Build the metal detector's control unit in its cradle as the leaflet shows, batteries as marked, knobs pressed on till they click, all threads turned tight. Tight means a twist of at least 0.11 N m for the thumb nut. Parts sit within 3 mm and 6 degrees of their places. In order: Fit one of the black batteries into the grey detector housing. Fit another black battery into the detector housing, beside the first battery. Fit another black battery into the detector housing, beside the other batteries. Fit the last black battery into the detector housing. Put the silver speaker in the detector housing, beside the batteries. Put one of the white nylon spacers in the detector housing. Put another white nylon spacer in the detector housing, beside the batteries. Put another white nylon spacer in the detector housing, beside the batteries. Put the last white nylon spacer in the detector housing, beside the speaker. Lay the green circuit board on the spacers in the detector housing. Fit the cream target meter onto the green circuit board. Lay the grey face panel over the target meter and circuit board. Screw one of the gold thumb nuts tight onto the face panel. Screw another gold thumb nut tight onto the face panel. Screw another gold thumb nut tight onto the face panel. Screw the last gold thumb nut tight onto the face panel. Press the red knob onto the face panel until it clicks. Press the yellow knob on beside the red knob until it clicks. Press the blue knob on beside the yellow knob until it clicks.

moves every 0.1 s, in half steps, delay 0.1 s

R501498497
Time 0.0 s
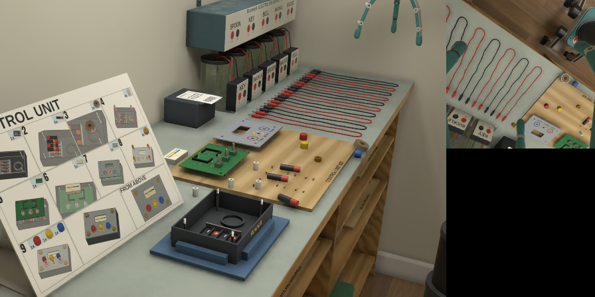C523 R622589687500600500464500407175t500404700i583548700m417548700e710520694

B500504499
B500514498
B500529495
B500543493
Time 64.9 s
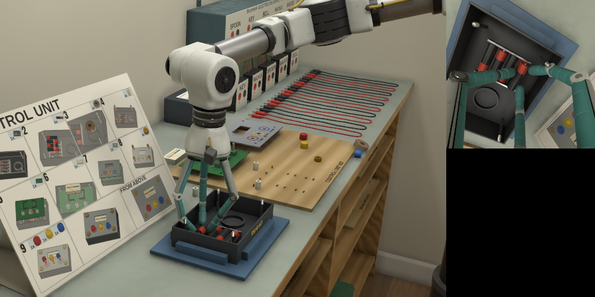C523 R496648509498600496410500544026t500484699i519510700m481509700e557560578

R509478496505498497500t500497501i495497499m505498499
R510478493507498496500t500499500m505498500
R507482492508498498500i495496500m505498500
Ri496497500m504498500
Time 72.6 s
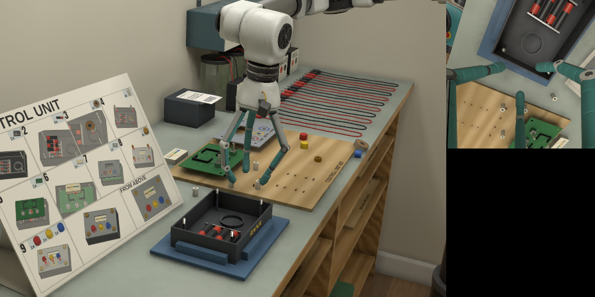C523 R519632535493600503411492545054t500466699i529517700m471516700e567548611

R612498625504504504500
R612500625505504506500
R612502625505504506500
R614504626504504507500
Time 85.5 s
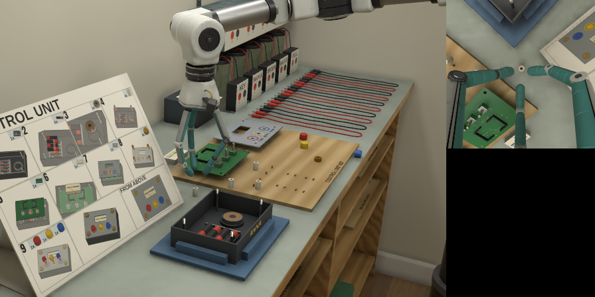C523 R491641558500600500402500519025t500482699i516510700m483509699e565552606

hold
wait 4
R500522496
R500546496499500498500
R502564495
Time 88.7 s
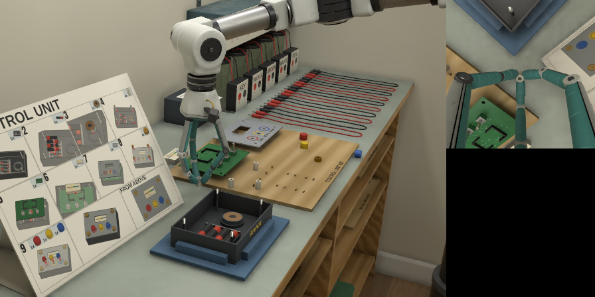C523 R493643553500600500402500519007t500490699i507505699m491505699e564553604

R555452394
R541468417i489491495m511492495
R526482449
hold
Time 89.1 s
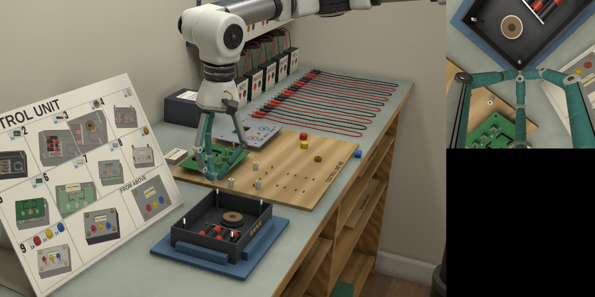C523 R502634537500600500402500519007t500490699i507505699m491505699e562549601

hold
hold
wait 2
R500504496
R498508496
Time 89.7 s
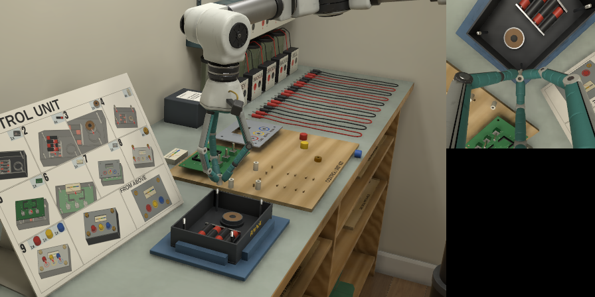C523 R503633534501600500402501519007t500489699i507505699m491505699e561549600

R498510496
R498510496
R498512496
R499512498
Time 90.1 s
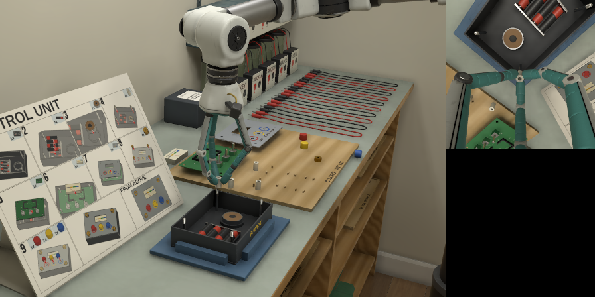C523 R503635534501600500402501519007t500489699i507505699m491505699e561550599

R501512497
R501512497i489491495m511491495
R501514497
R501514497
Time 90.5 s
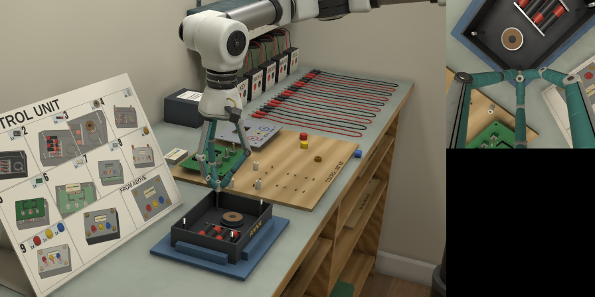C523 R503637534501600500402501519007t500489699i507505699m491505699e561551599

R501514497
R501512497
R501512497
R501510497
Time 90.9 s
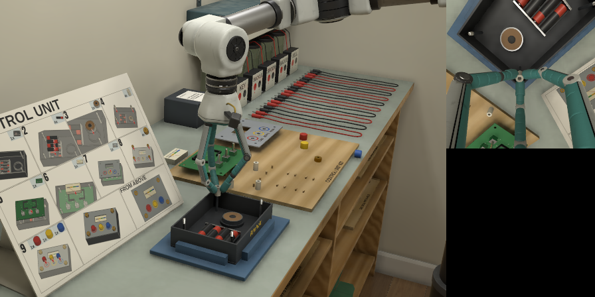C523 R502640534501600500402501519007t500489699i507504699m491504699e561552599

R501508497
hold
hold
hold
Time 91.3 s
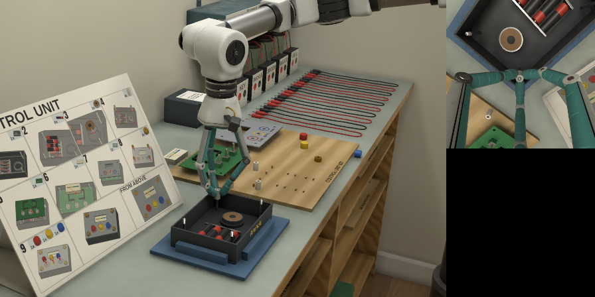C523 R502641534501600500402501519007t500489699i507504699m491504699e561553598

Rt500508497i492493496m509494496
Rt500503499i497498499m503498499
Rt500499500i501500500m499500500
Rt500499500i501501500m499501500
Rt500498500i502501500m499501500
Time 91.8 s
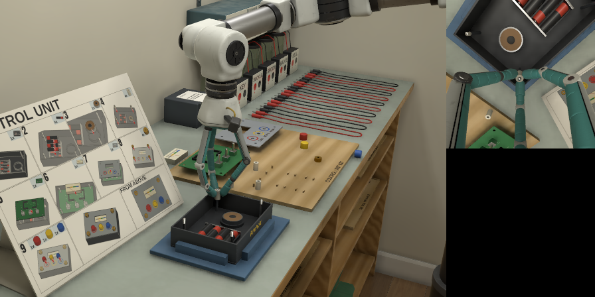C523 R502642534501600500402501519010t500488699i508505699m489505699e561553598

Rt500498500i502501500m498501500
Rt500498500
Rt500499500i503502500m498501500
Ri503502500m499501500
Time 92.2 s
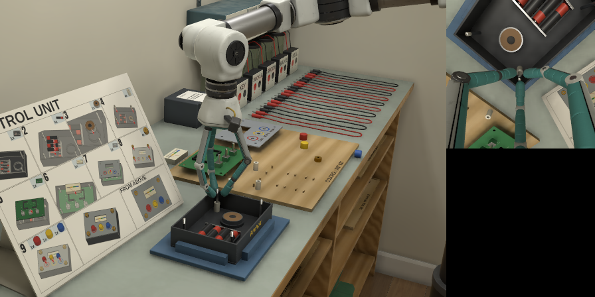C523 R502642534501600500402501519014t500486699i510506699m488506699e561553598

R502496499t500499500m499501500
R502492499
R503472501501502502500i501500500
R506452513501506502500t500497500i503501500m497502500
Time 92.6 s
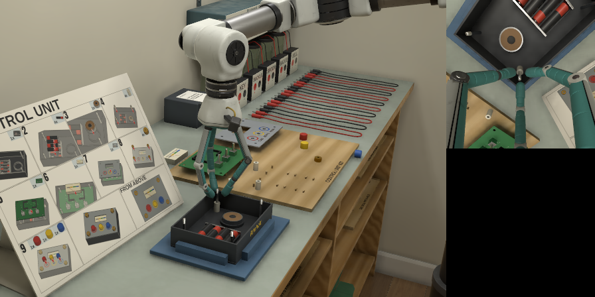C523 R502641534501600500402501519018t500484699i513508699m486507699e561553599

R515452553500518500500
R528468600500532500500
R535494637500542500500
R540512648500546500500
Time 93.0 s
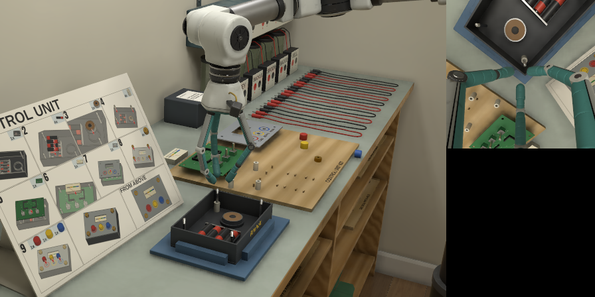C523 R504635541500600500404500527024t500482699i516509699m484509699e564549606

R535522628500540500500
R528522596502532499500
R517514556
hold
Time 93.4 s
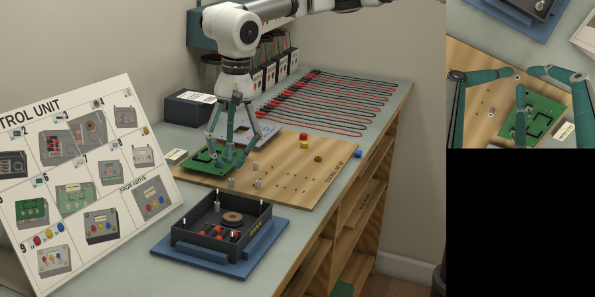C523 R510638563499600500413500548024t500482699i516509699m484509699e575550621

hold
hold
hold
R501524497
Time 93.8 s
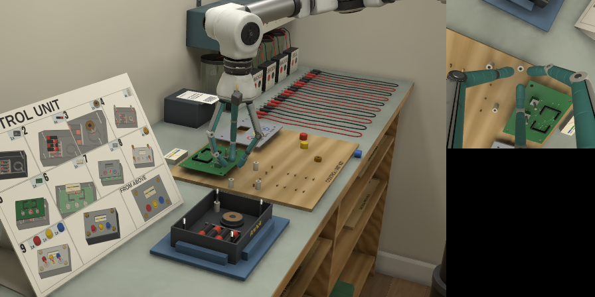C523 R511639566500600500414500552024t500482699i516509699m484509699e577550623

R502548499
R504564498
R504562498
R502542499
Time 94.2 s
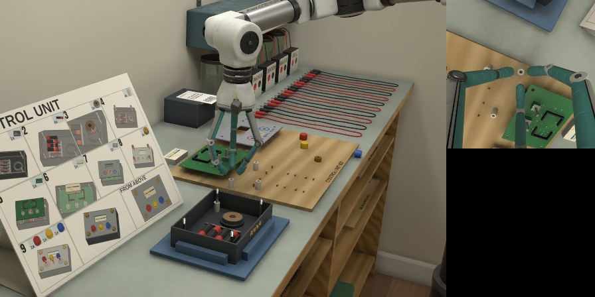C523 R511646566500600500414500552024t500482699i516509699m484509699e577554622

hold
R501508497
R501500497500502500500t500501500i498499500m502499500
Rt500504500i496498500m504498500
